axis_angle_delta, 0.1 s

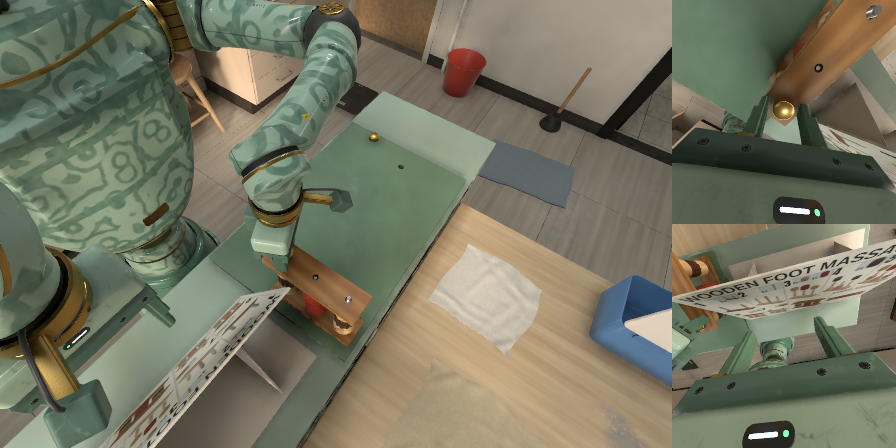R 476 -182 1191, 0 0 -100, 0 -100 0, 80. L 470 49 1051, -1 -1 -100, 45 -89 0, 40. Base. Camera 678 -137 1552, -29 47 -84, 82 58 4

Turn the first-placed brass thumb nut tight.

right position: 0.0 0.0 0.0; rotation: 0.23 -0.97 -0.08 0.1
left position: 0.0 0.1 0.0; rotation: 0.00 0.00 1.00 28.6
base: 0.0 0.0 0.0
